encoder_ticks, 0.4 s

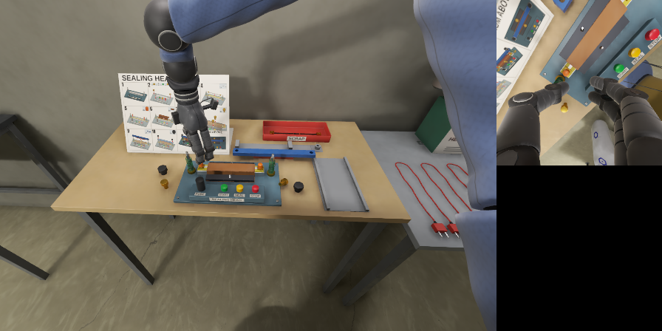R joints 122 8 -114 106 -64 25 -23, 669 112 133, -1 0 -100, -87 -49 1, 35, tips 0 -30 177, 15 28 178, -15 28 178. Torso joints 602. Base. Head -4 43. Camera 139 -9 572, 72 -5 -69, -7 -100 0
3433,2143,756,3249,1318,2337,1788,35,0,-30,177,15,28,178,-15,28,178,602,0,0,2048,2002,2542

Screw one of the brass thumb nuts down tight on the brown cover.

3433,2040,756,3187,1357,2359,1601,36,0,-30,177,15,29,178,-15,28,178,602,0,0,2048,2002,2542
